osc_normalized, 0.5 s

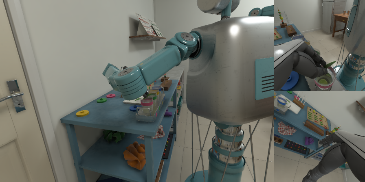R 301 -342 331, 0 0 -100, 87 50 0, 96, tips 15 -12 123, 21 106 124, 4 106 125. L 223 360 133, -50 -40 -77, -62 78 -1, 5, tips 15 -32 125, 22 -51 126, 4 -53 126. Base. Camera -482 646 378, 91 -30 -28, -33 -94 -7

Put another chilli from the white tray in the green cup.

[0.000, 0.000, 0.000, 0.000, 0.000, 0.000, -1.00, 0.000, 0.000, 0.000, 0.000, 0.000, 0.000, 0.000, 0.000, 0.000, -0.001, 0.001, 0.122, 0.000, 0.000, 0.000, 0.56, -0.006, 0.050, 0.000, -0.001, -0.086, -0.003, 0.001, -0.066, -0.001, 0.000, 0.000, 0.000]
